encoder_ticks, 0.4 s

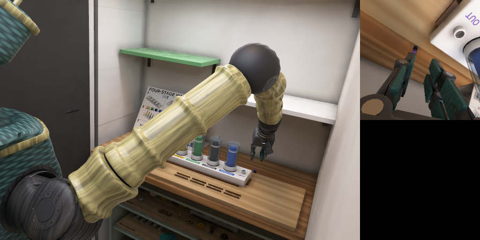R joints 142 34 3 86 -17 -29 152, 895 -503 952, 48 14 -87, -26 96 1, 27. Torso joints 522. Base. Camera -315 -625 1479, 87 36 -33, 41 -91 9
3664,2434,2077,3021,1858,1713,3773,27,522,0,0,2048

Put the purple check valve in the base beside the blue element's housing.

3556,2427,2132,2930,1865,1720,3758,27,523,0,0,2048
